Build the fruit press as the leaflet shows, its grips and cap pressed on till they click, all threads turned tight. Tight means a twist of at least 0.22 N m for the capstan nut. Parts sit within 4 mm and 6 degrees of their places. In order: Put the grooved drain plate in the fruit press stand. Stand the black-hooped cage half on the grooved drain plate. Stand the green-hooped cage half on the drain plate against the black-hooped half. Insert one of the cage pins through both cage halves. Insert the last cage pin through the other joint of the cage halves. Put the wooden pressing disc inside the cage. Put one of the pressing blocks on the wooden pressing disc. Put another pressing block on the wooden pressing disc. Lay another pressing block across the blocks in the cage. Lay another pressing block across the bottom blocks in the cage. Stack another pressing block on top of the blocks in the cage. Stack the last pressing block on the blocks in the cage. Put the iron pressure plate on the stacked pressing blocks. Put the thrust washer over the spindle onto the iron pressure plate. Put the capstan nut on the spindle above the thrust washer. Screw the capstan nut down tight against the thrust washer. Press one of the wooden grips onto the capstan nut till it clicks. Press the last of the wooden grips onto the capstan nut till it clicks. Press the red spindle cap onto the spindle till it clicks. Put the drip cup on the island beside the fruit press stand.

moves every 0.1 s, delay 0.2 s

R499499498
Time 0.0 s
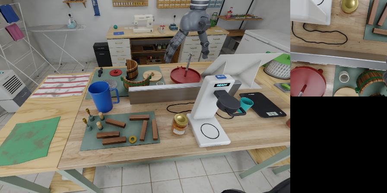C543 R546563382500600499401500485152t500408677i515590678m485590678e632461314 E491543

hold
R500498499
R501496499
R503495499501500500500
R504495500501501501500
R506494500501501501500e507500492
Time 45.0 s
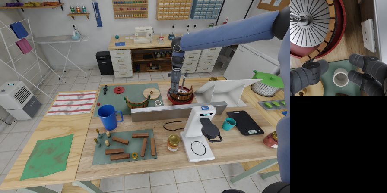C543 R547655431503600500497501400032t500472676i515526678m485527677e614522364 E491543

R437500488499466501500e464509517
R438501488499466501500e463514517
R439504489499467501500e459507515
R446513491499471501500
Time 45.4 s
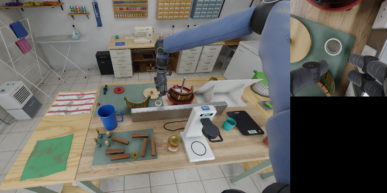C543 R521656426502600501546500411032t500472676i515526678m485527677e599523371 E491543

R459523492499478501500
R476526494500488501500
R491521497501495501500
R499512498
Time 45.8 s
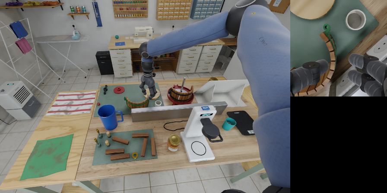C543 R501663423500600499576499435032t500472676i515526678m485527677e584526376 E491543

hold
hold
R499498499
hold
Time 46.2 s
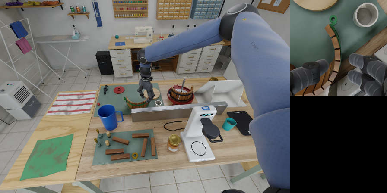C543 R500668423500600500578501437032t500472676i515526678m485527677e583529376 E491543

hold
hold
R500499499
R499499499
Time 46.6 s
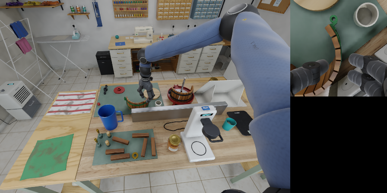C543 R500668423500600500577501437032t500472676i515526678m485527677e584529376 E491543

hold
hold
R499508500
R498517501
